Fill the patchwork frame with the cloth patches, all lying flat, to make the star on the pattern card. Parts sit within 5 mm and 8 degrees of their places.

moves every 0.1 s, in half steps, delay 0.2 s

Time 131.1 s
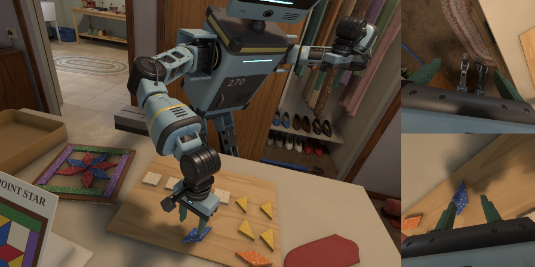C532 R510636346501600501419501558051e466557406 L629567462500600500415500447110e679543511

hold
hold
R500500500500502500500
hold
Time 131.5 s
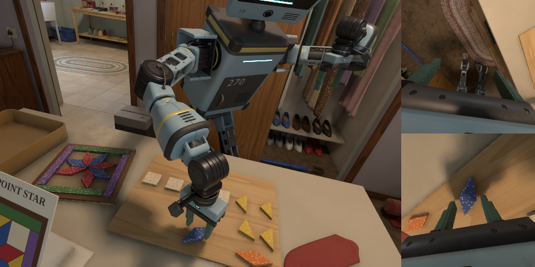C532 R513637345501600500420501559051e470558405 L629567462500600500415500447110e679543511

R500508500
R502522500500500502497
R502526498
R500518498
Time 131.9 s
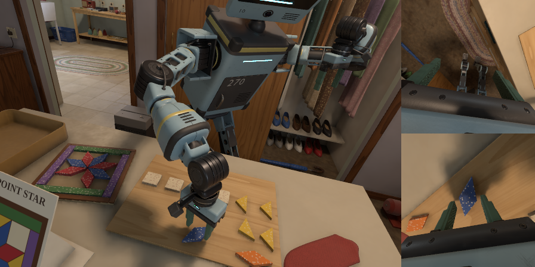C532 R513639345501600500420501560051e470558405 L629567462500600500415500447110e679543511

R500506500500500500497
hold
R500500500500500500497
hold
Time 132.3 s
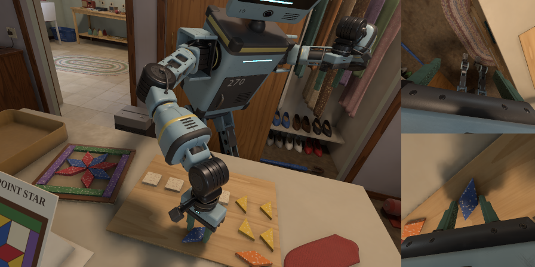C532 R513642345500600501420500560045e472560404 L629567462500600500415500447110e679543511

R500500500500500500497
hold
R500500500500500500497
hold
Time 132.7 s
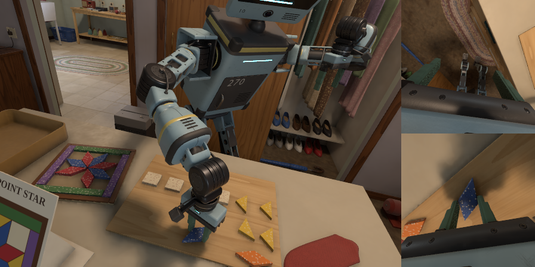C532 R513642345500600501420500560039e472560404 L629567462500600500415500447110e679543511

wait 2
R500500500500500500497
R500500500500500500496
R500500500500500500509
R500500500500500500497
R500500500500500500509
hold
